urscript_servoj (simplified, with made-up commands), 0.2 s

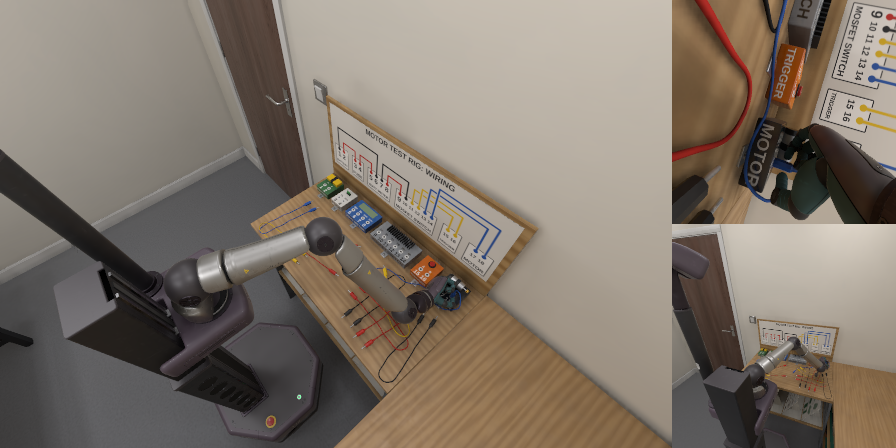R joints 22 84 -30 64 -32 -53 -27, 698 -399 870, 61 -65 -44, 74 67 3, 11, tips 17 29 106, 17 65 108, 7 44 70, -10 41 63, -22 40 56. Torso joints 777. Base. Camera 174 -523 1862, 33 50 -80, 78 -62 -7
servoj([0.3879, 1.4671, -0.5221, 1.1198, -0.5607, -0.9238, -0.4648])
rq_move(227)
set_thumb([0.017, 0.029, 0.106])
set_index([0.017, 0.065, 0.108])
set_middle([0.007, 0.044, 0.070])
set_ring([-0.010, 0.041, 0.063])
set_little([-0.022, 0.040, 0.056])
set_torso([0.777])
set_base([0.000, 0.000, 0.0000])

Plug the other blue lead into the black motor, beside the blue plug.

servoj([0.3685, 1.4287, -0.5223, 1.1844, -0.5800, -0.9342, -0.4528])
rq_move(228)
set_middle([0.007, 0.044, 0.074])
set_ring([-0.010, 0.041, 0.064])
set_little([-0.022, 0.040, 0.058])
set_base([0.000, 0.000, -0.0004])
